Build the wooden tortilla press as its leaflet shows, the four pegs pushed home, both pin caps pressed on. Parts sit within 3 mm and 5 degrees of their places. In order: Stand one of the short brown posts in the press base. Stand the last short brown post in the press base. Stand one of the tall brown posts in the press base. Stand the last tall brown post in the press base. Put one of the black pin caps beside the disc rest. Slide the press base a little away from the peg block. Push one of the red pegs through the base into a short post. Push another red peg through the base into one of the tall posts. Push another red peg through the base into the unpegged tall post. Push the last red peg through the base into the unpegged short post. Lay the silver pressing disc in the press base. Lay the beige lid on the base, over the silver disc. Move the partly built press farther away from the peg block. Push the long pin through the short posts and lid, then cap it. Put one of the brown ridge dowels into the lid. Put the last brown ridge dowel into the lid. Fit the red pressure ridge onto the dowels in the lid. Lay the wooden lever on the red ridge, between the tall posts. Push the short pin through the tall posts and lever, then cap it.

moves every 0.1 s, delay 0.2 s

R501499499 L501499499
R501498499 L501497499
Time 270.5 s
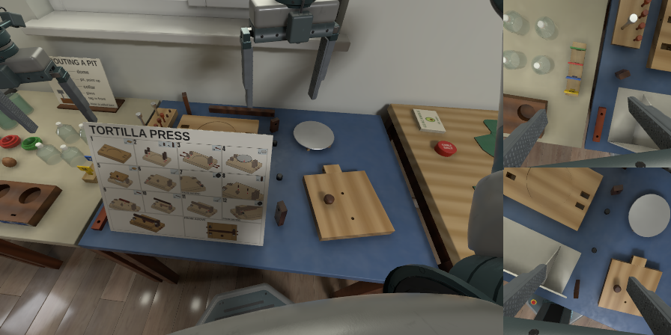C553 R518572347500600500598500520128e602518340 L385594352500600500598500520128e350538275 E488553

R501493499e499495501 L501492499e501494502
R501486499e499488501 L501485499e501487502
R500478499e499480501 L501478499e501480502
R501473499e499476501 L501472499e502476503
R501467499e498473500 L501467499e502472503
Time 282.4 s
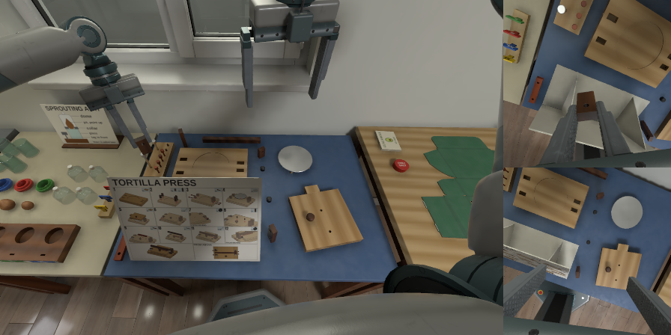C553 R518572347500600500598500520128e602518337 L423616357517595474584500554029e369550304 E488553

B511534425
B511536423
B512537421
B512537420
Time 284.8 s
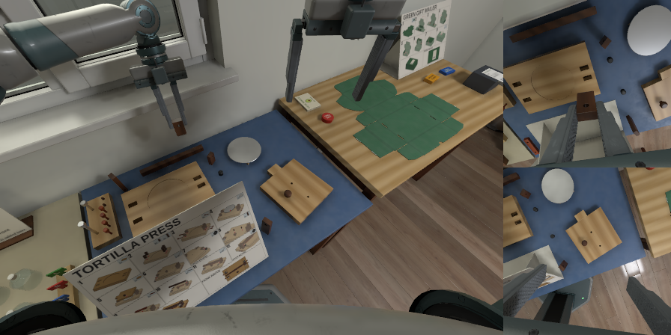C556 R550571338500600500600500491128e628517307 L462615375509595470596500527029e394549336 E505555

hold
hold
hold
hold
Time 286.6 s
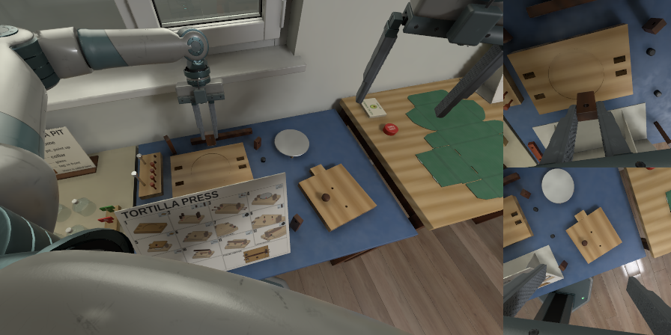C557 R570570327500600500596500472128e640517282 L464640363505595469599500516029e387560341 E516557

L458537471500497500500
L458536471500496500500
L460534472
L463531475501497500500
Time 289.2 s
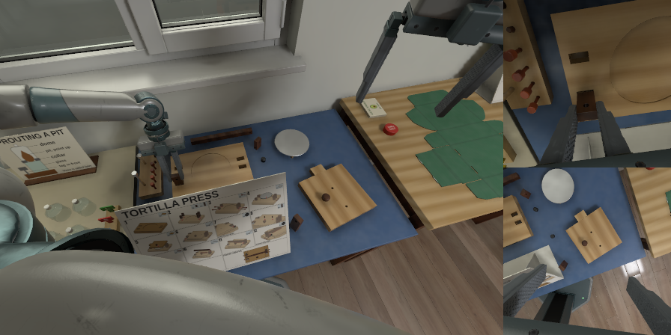C557 R570570328500600500596500472128e641517282 L436668345507595470597500524029e366568322 E516557

L501505499501500499500e503500503
L501505499
L501505499
L501505499
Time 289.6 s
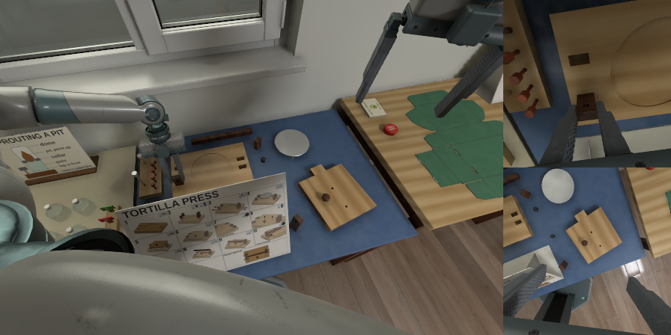C557 R570570328500600500596500472128e641517282 L436671345508595470597499524029e367568322 E516557

L501506499
L501505499
L501505499
L501503499
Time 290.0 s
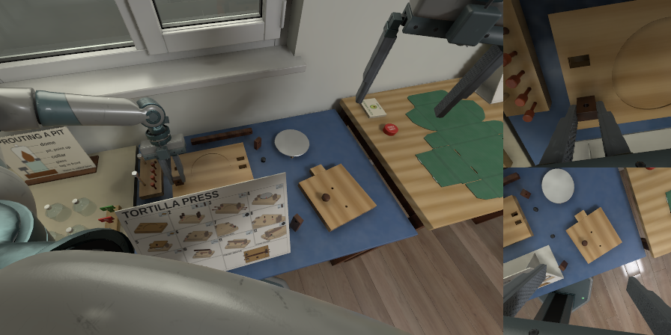C557 R570570328500600500596500472128e641517282 L436673345508595470597499524029e367569323 E516557

L501503499
hold
L501500499500500500500
L501499499
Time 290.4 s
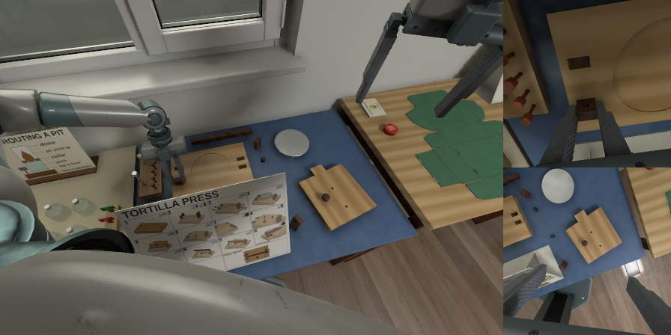C557 R570570328500600500596500472128e641517282 L436675345508595470597500524029e368570323 E516557

hold
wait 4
L501499499500500500510
L501499499500500500509
hold
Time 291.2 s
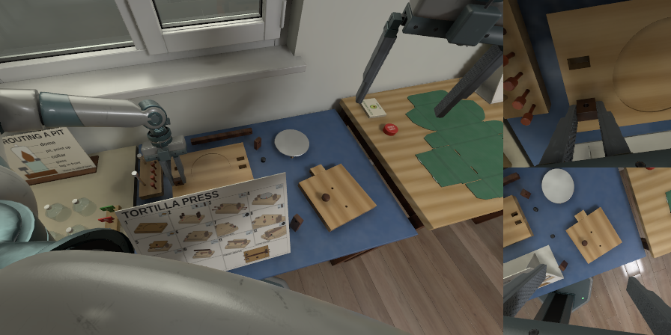C557 R570570328500600500596500472128e641517282 L436675345508595470597500524039e368570323 E516557

hold
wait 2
L500493500
L500486502
L503477505501499500500
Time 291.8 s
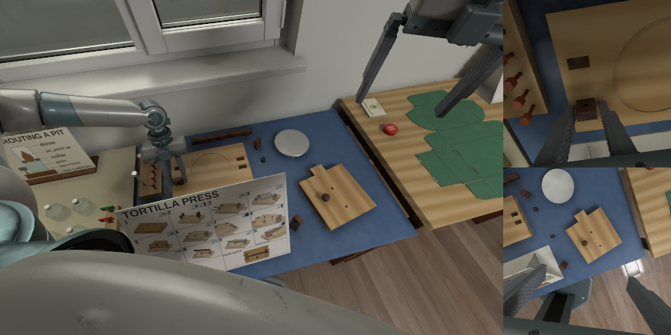C557 R570570328500600500596500472128e641517282 L436674345508595470597500524038e368570323 E516557

L508472509501498500500
L519474517502496501500
L531481524503494503500
L544490531504491504500
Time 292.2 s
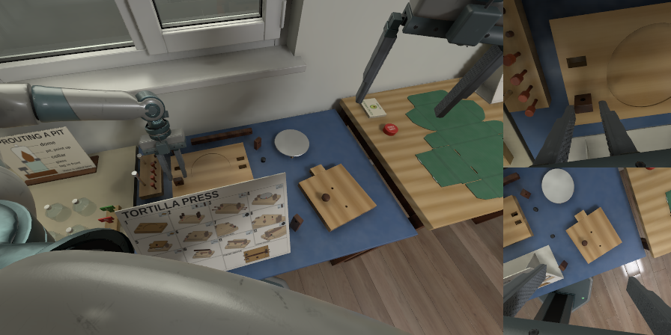C557 R570570328500600500596500472128e641517282 L438666348508595471596500526038e368567324 E516557

L552496535504489504506e544506538
L557500537505487504500e549505539
L558501536506487504500e552506537
L558502535507487504500
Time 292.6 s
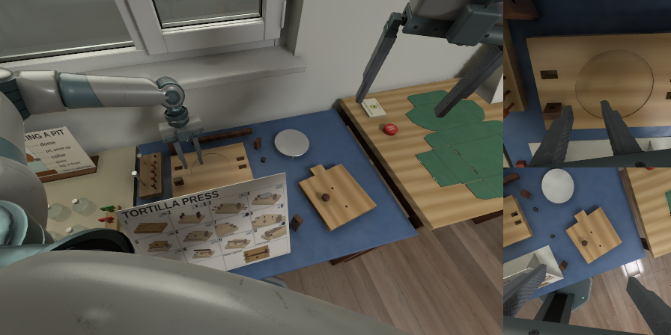C557 R570570328500600500596500472128e641517282 L455664360507597476592503538044e381568336 E516557

L558501535507487504500
L558501535507487504500
L559500534507486504500
L559500535508486504500
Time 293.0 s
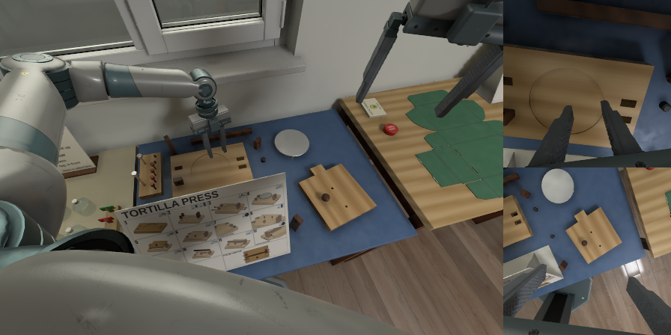C557 R570570327500600500596500472128e640517282 L476665373505599485585504553044e400571347 E516557

L559500534508486503500e563503520
L556500534508486503500
L551500532508487503500
L540500526507489502500
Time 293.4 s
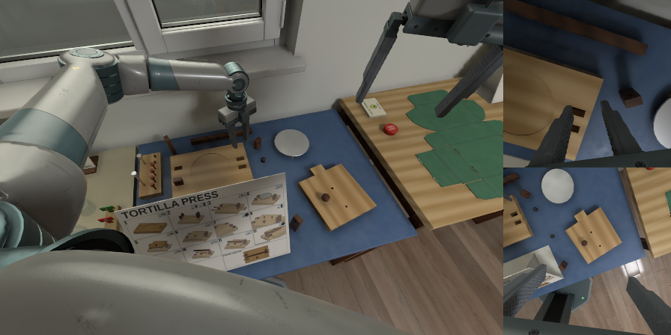C557 R570570327500600500596500472128e640516282 L496665385502600493574503567044e422572354 E516557

L528500519505492501500
L515500510
L506500504502498500500
hold
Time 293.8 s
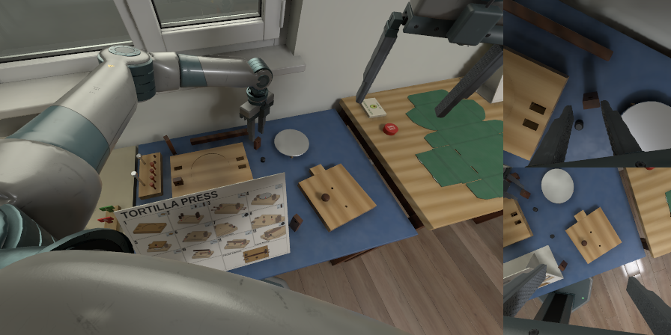C558 R570570327500600500596500472128e640516282 L508665393500600499566501575044e435573356 E516557

L499499499
hold
hold
hold
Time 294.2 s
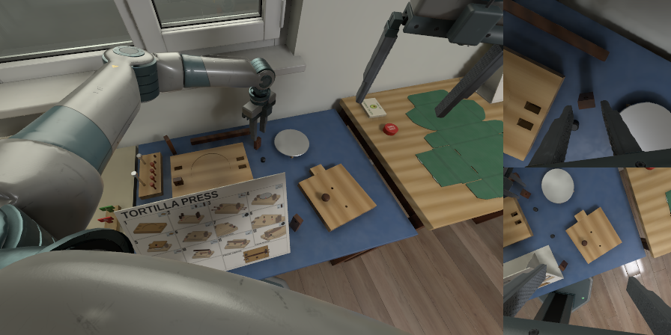C557 R570570327500600500596500472128e640516282 L509665393500600500565500576044e436573356 E516557

L499499499
L498499499
hold
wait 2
L500502499
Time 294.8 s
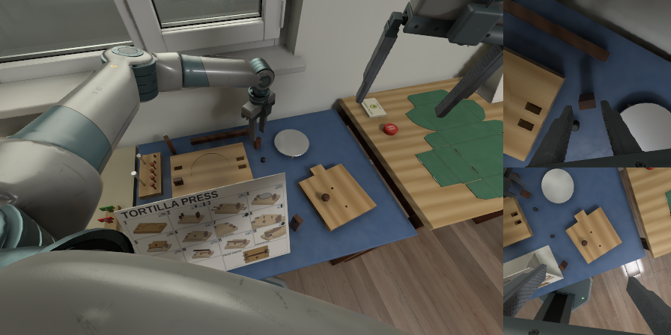C557 R570570327500600500596500472128e640516282 L508665393500600500565500576044e435573356 E516557

L500505499
L500511499
L499516499
L499520499
L499521500
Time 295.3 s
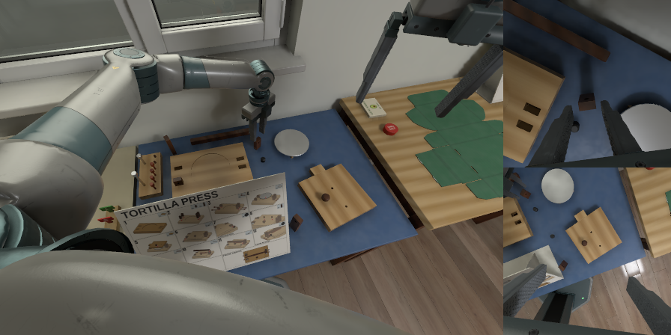C557 R570570327500600500596500472128e640516282 L508668393500600500565500576044e436576356 E516557

L499517500e508509498
L499512499
L500507499
hold
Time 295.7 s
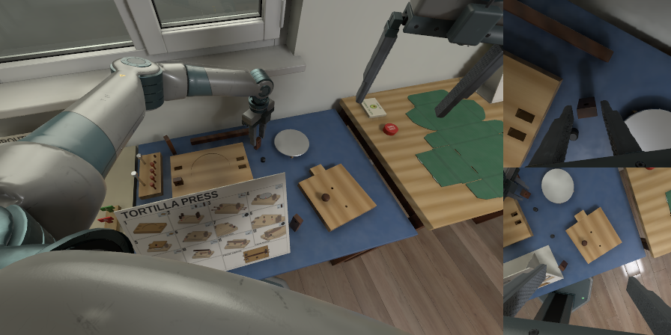C558 R570570327500600500596500472128e640516282 L508675394500600500565500576044e438579355 E516557

hold
hold
L499499499500500500460
L499499499500500500460
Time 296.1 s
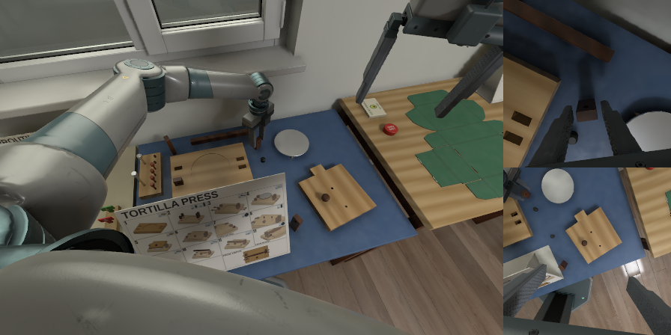C557 R570570327500600500596500472128e640517282 L508677394500600500566500576044e438580355 E516557

L499499499500500500471
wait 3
L500495499
L499491498
L498484497
